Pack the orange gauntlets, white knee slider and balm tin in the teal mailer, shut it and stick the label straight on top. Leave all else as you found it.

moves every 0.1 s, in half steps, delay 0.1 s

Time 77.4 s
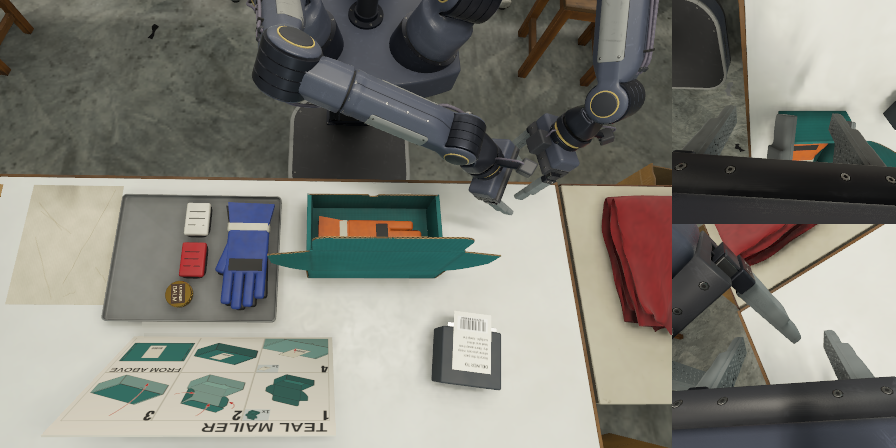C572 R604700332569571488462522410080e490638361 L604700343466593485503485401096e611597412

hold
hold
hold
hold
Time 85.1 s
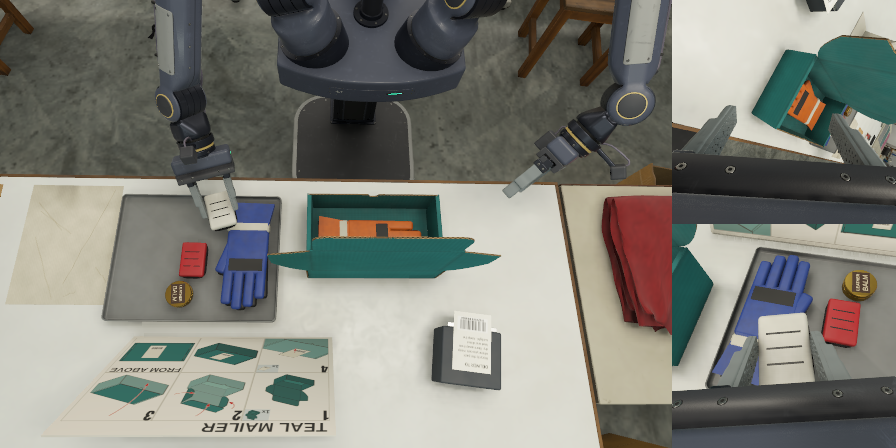C572 R451710324521571433405500469053e453602401 L595692329442571460442429460096e620600412

R611474487500474500500
R611480487500476500500
R613484487498476500500
R613488487498476500500e535500481
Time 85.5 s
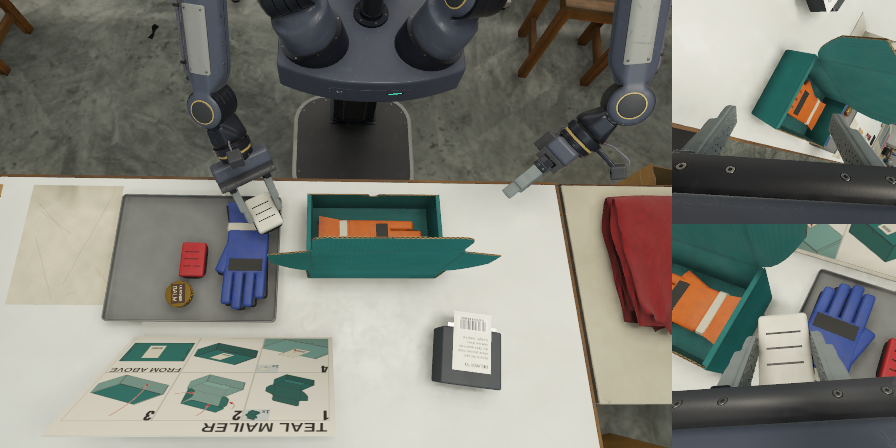C572 R476705321534571438413500452053e458599403 L595692329442571460442429460096e620600412

R613492489500476498500
R613498489500476498500
R611502489500476500500
R609508489500474500500
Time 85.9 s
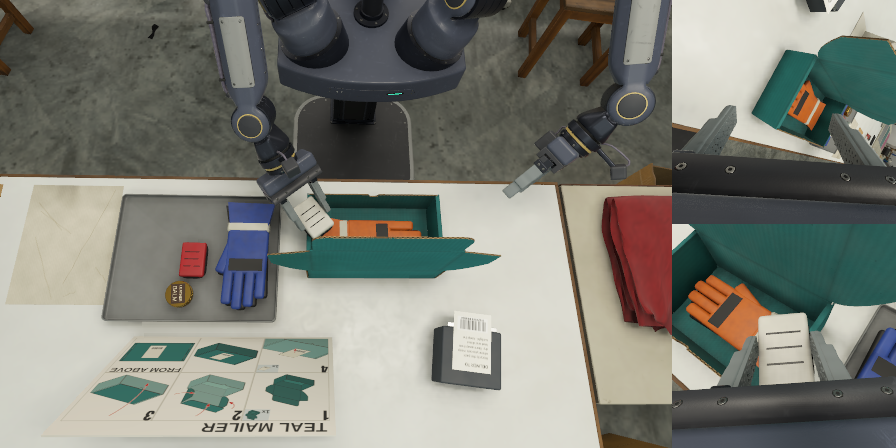C572 R501704318545571446423500436053e466599398 L595692329442571460442429460096e620600412

R611512489498474500500
R611518489498472500500
R608524491500472498500
R600534492500468498500
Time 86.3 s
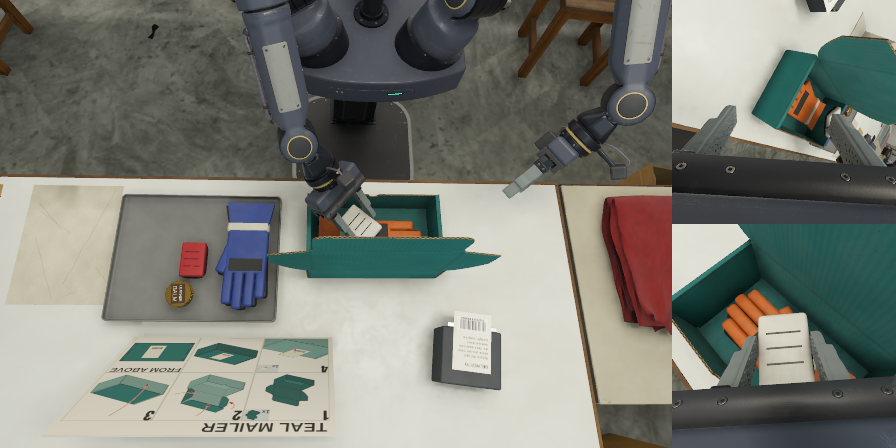C572 R525708315555571456438500422053e475604389 L595692329442571460442429460096e620600412

R590544494498466500500e556548445
R567554497498466500500e546552446
R540556501500468500500e525554449
R516546502500480498500e509544463
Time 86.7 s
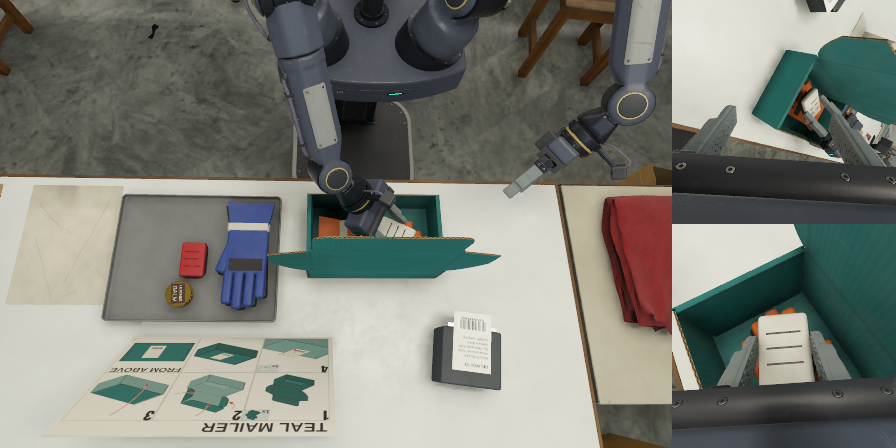C572 R543719314564571471459500409053e487613377 L596692329442571460442429460096e620600412

R502532502e501528478
R498518502e498516488
R498508502e499508494
R498504502e501504496
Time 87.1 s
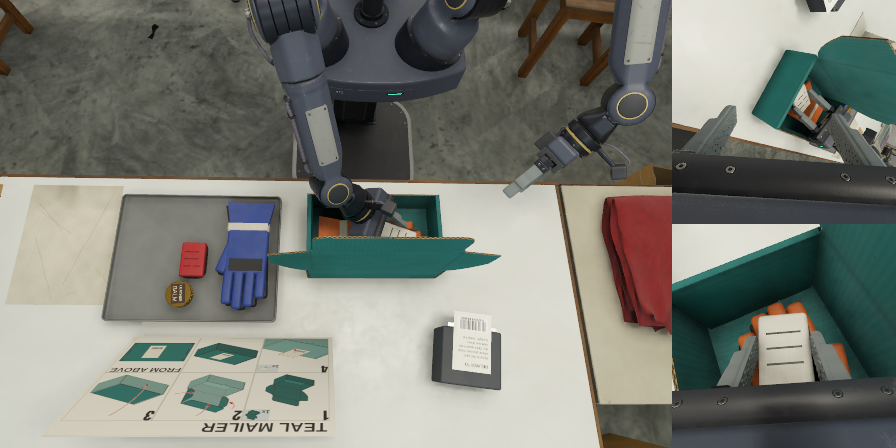C572 R544725314567570475465500406053e488620372 L595692329442571460442429460096e620600413

Re500502498
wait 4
R498498502
hold
hold
R497498504500500500511
hold
R498498502
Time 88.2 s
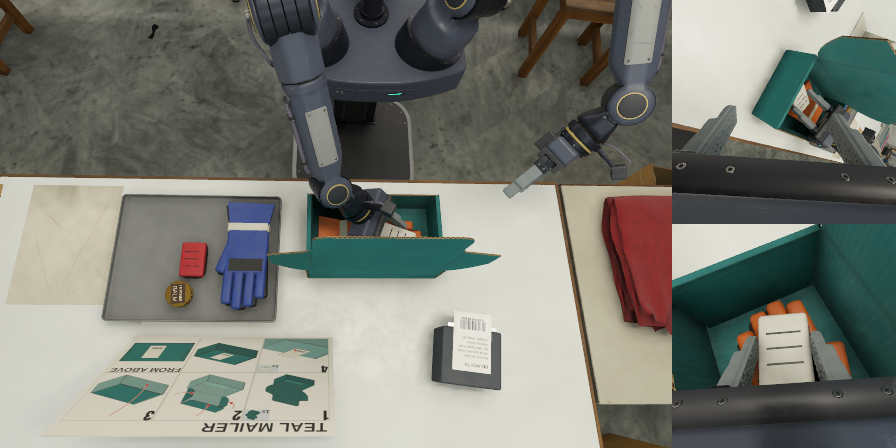C572 R544726314566570475465500406053e488620371 L595692329442571460442429460096e620600413

hold
hold
hold
R497486504
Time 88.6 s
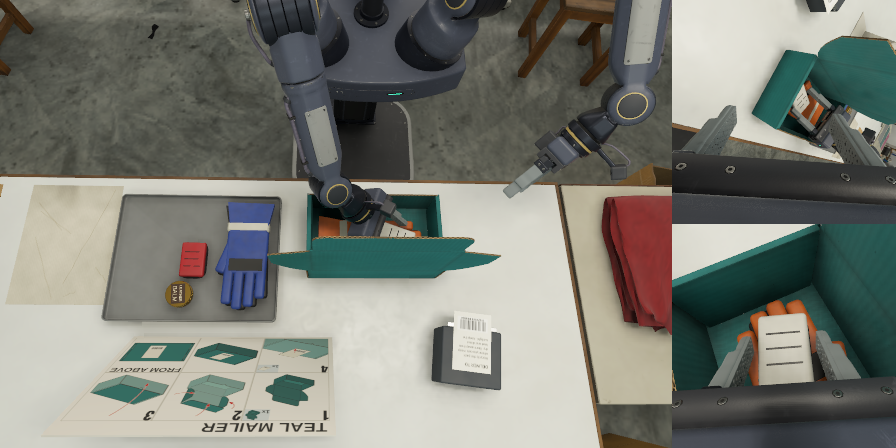C572 R544726314566571475465500406064e488620371 L595692329442571460442429460096e620600413

R494462503
R477444509500508500500
R451436516500522500500
R425442514500528500500
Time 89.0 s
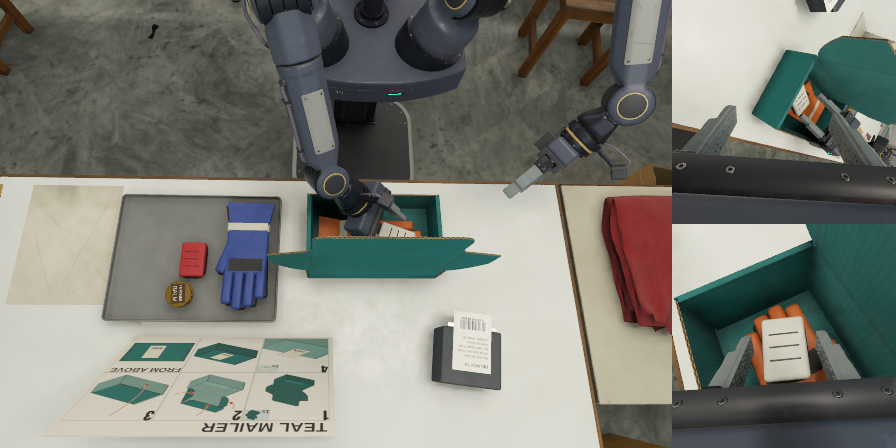C572 R541717315565571472460500408064e486615376 L596692329442571460442429460096e620600413

R405458503500526500500
R392474493500524500500
R388482489500520500500
R391488485500516500500
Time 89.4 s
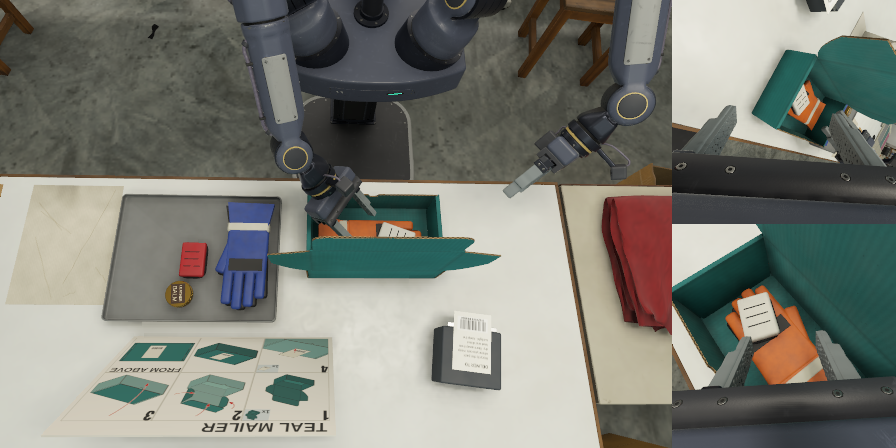C572 R520709315558570460443500418064e476606386 L595692329442571460442429460096e620600412

R391492483500516500500
R390496481500516500500
R390496481500516500500e476504501
R392500481500516500500
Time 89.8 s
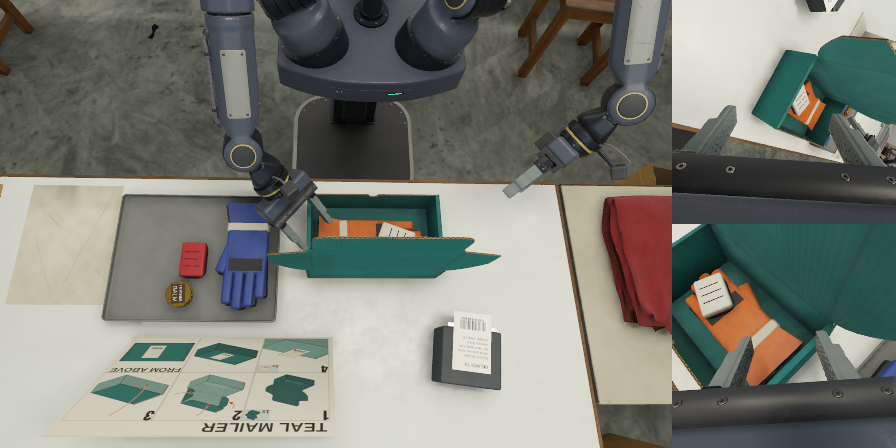C572 R496707311553570453433500425064e467605388 L595692329442571460442429460096e620600412

R392502479500516500500
R392504477500516500500
R392506477500514502500
R394506477500514502500
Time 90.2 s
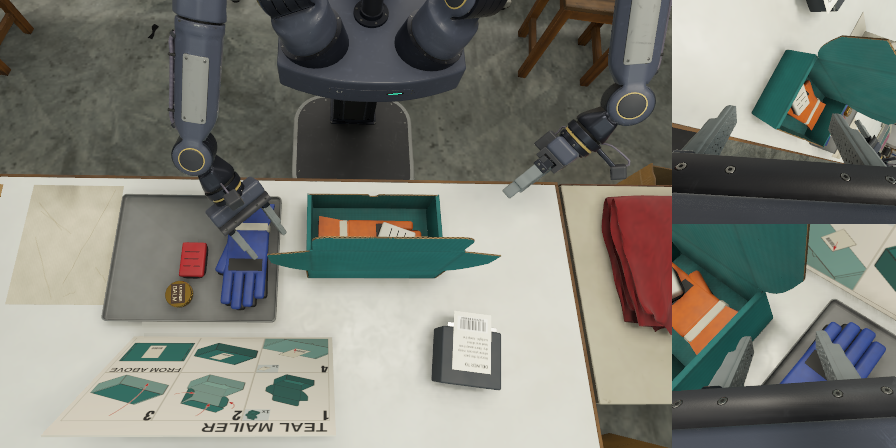C572 R472708306547571447425500434064e462608387 L595692329442571460442429460096e620600412

R392508475500516500500
R392512475500518500500
R394514475498518500500e475536474
R393516473498520500500
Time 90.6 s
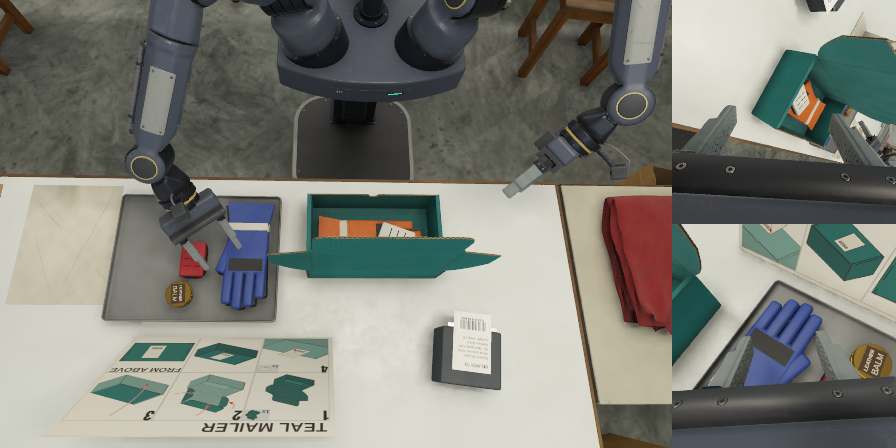C572 R445711299539571441417500445064e454616382 L595692329442571460442429460096e620600412

R397520472500522500500
R401530472500526500500
R417538472498530502500
R444534478498526502500
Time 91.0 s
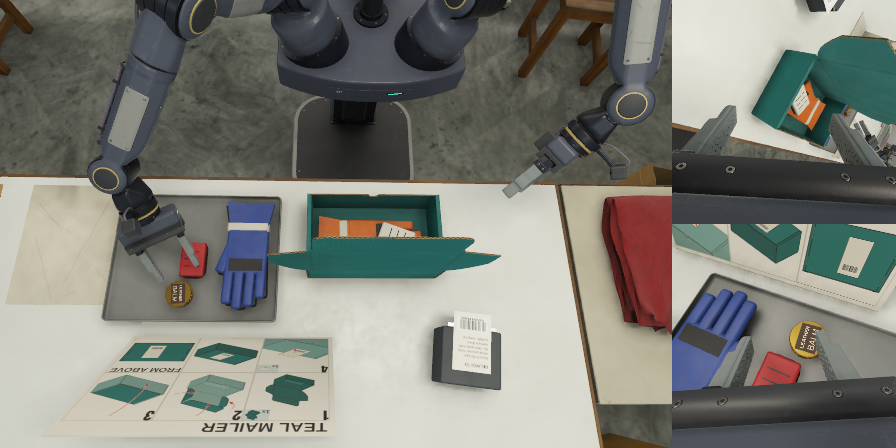C572 R426716293530571436409501459064e449623377 L595692329442571460442429460096e620600412

R477514491
R496502499500504500500
hold
hold
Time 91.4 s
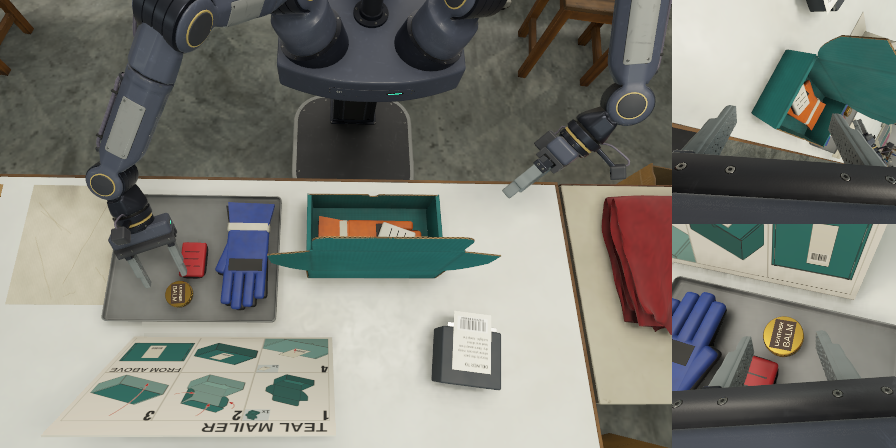C572 R421720291524571433406500467064e447628375 L595692329442571460442429460096e620600412

R509520481
R515540464
R515550468
R508540483
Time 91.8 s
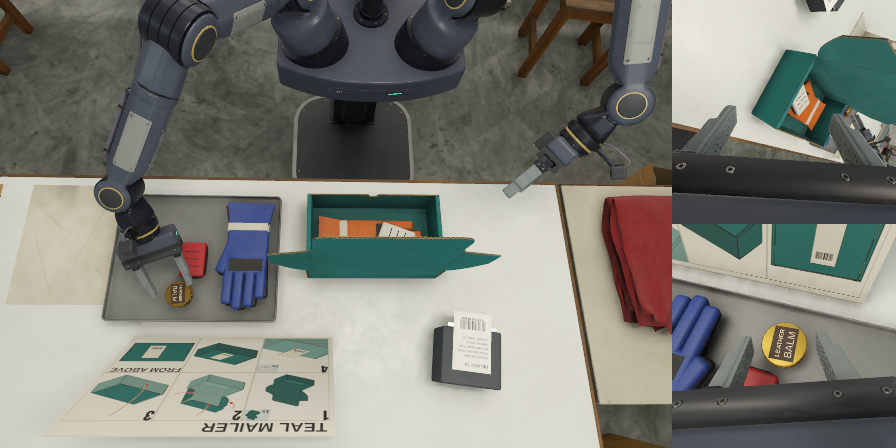C572 R424727285524571434406500466064e447634371 L595692329442571460442430460096e620600412

R503530494
R500520498
R502510500
hold
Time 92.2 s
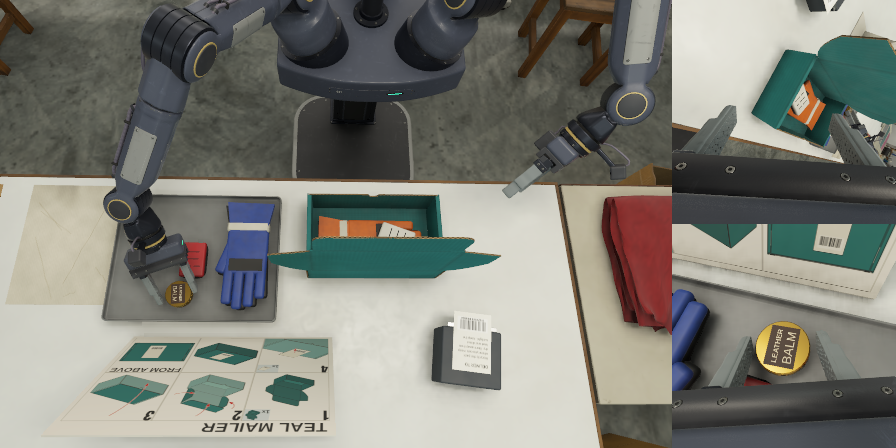C572 R424732284524571433406500467064e446638369 L595692329442571460442429460096e620600413

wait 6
R502498502500500500483
hold
hold
hold
hold
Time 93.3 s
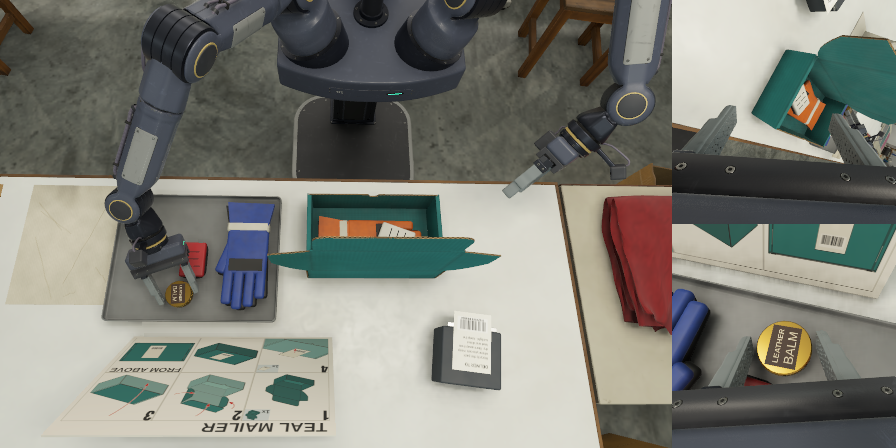C572 R424733284524571433406500467064e446638369 L595692329442571460442429460096e620600412

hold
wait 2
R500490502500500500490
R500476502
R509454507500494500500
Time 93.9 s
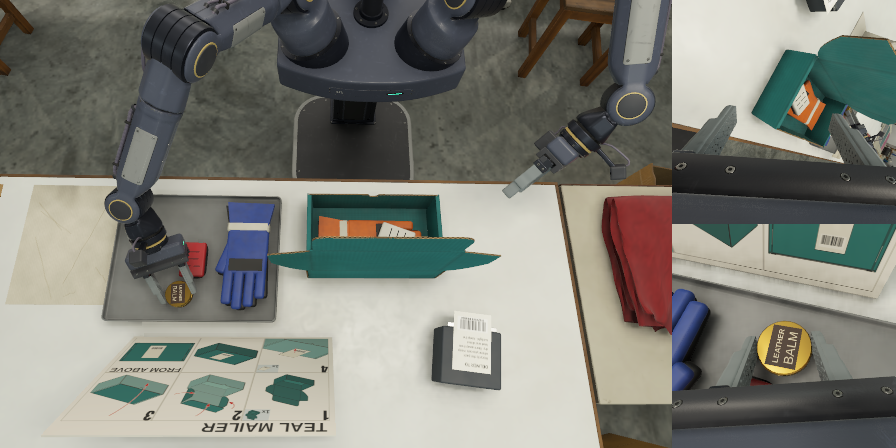C572 R424732284524571433406500467054e446638369 L595692329442571460442430460096e620600412

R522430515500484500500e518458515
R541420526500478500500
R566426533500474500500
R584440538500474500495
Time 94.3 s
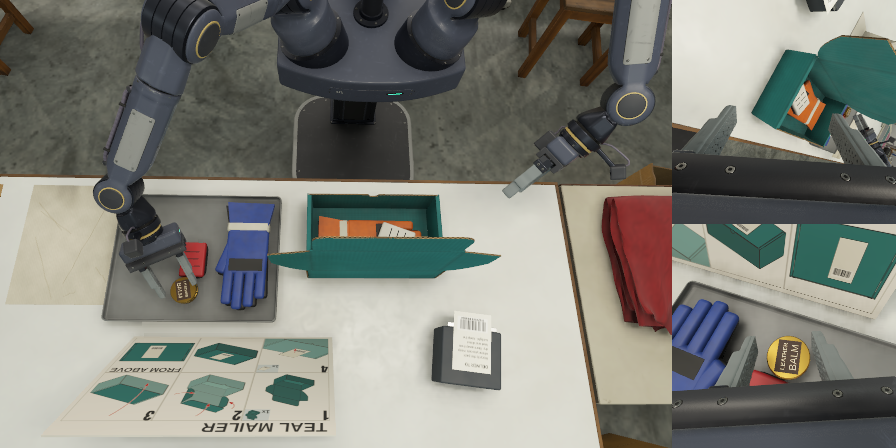C572 R429719287530571436410500457052e450628373 L595692329442571460442430460096e620600413

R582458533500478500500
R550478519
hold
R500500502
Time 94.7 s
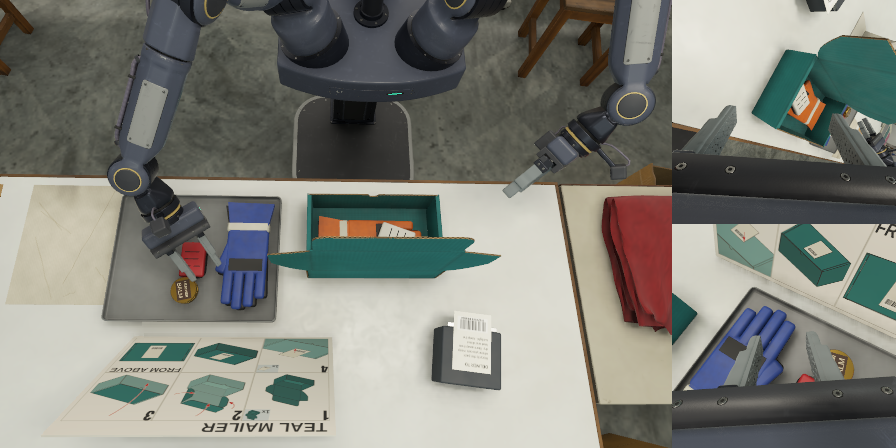C572 R444709293539571441417499445044e454618379 L595692329442571460442429460096e620600412

R500500502
hold
R488500502500508500518
R467506502500522500500
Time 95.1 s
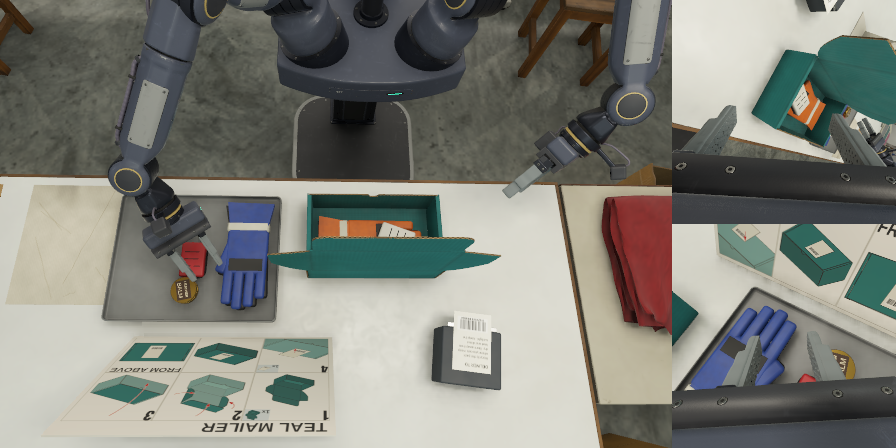C572 R443710293538571440415500447060e454618379 L595692329442571460442429460096e620600412

R453508502500532500500
R447506503500538500500
R447508503500538500500
R453514502500536500500
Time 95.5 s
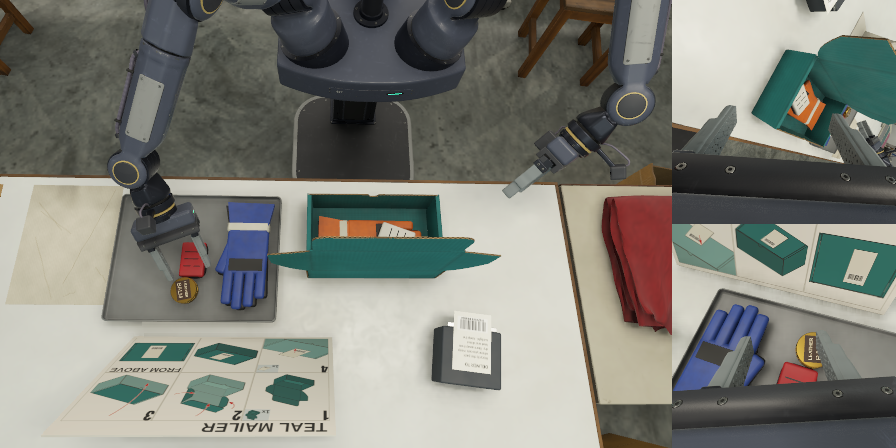C572 R434711293523571433405500467065e454617380 L595692329442571460442429460096e620600412

R462526501498534500500
R474542500498532502500
R485540504500524502500
R494520503
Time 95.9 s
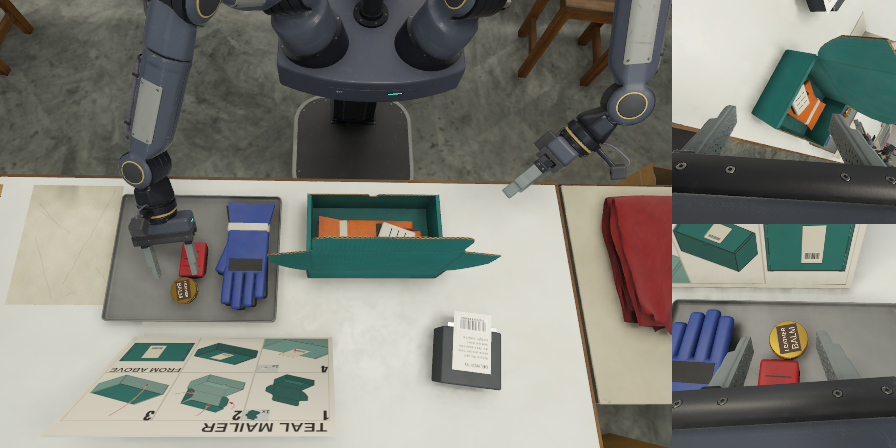C572 R426720293505571429400500493065e451620379 L595692329442571460442430460096e620600412

R498500502500502500500
hold
hold
R502520482
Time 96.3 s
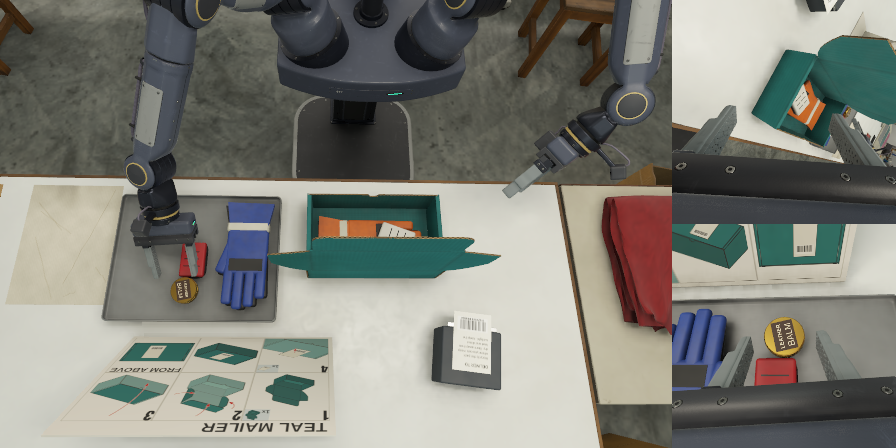C572 R426720293504571429400500494065e451620379 L595692329442571460442429460096e620600412

R503542462
R503550466
R501542480e502540472
R499530492
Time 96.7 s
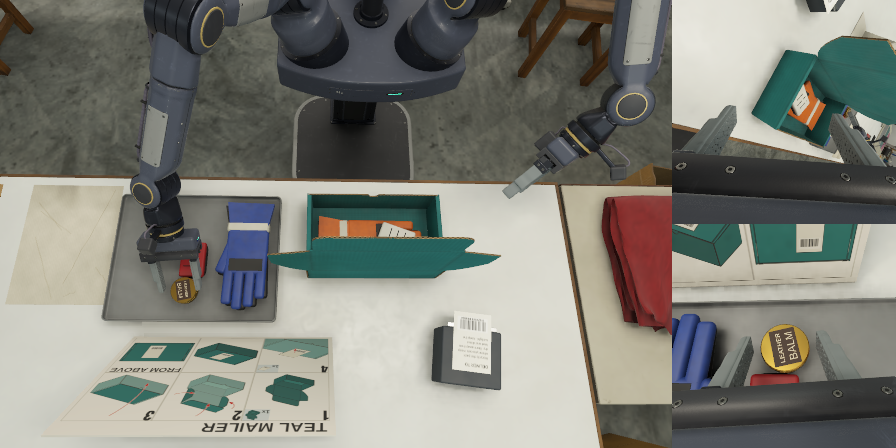C572 R426730287504571430400500494065e451629372 L595692329442571460442430460096e620600413

R500518498
R502508502
R502502502
R500500502
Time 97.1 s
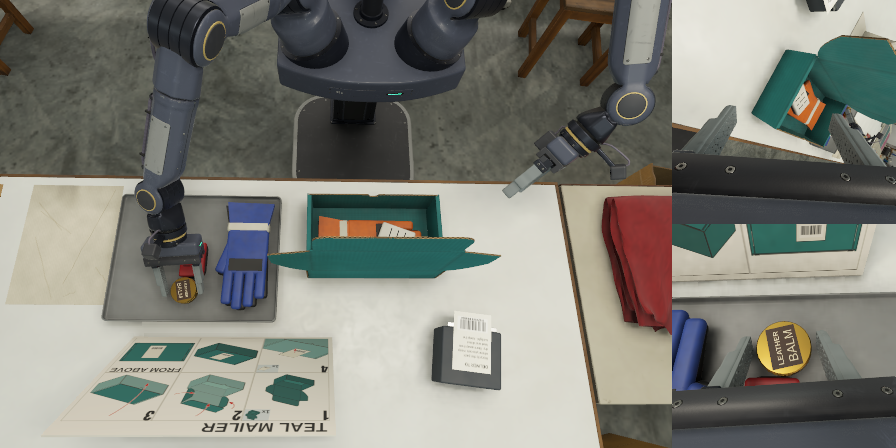C572 R426732286504571429400500494065e451631371 L595692329442571460442429460096e620600413

hold
hold
hold
R500498502500500500482
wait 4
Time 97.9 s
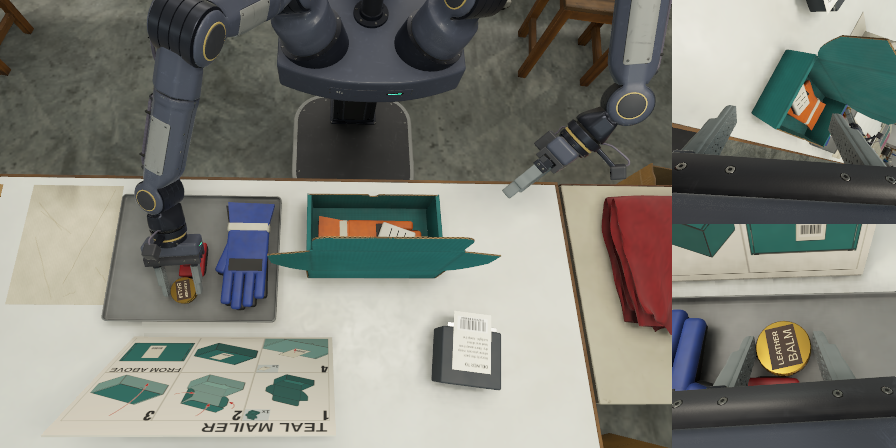C572 R426733286504571429400500494055e451631371 L595692329442571460442429460096e620600413

hold
R500490502
R500476502
R507454505500494500490
R520430513500480500500
